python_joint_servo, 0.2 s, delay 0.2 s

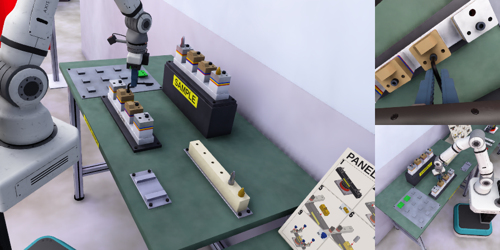R joints 10 19 124 2 38 50, 474 -69 136, 0 2 -100, 88 47 1, 10. Torso joints 556. Base. Camera -458 -724 691, 77 35 -53, 48 -87 13
arm.servo_j([0.179, 0.324, 2.162, 0.037, 0.656, 0.876])
arm.gripper.move(0.010)
torso.move(0.556)
base.move(0.000, 0.000, 0.000)

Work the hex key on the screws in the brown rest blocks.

arm.servo_j([0.168, 0.319, 2.137, 0.009, 0.702, 0.564])
arm.gripper.move(0.000)
base.move(0.000, 0.000, -0.001)
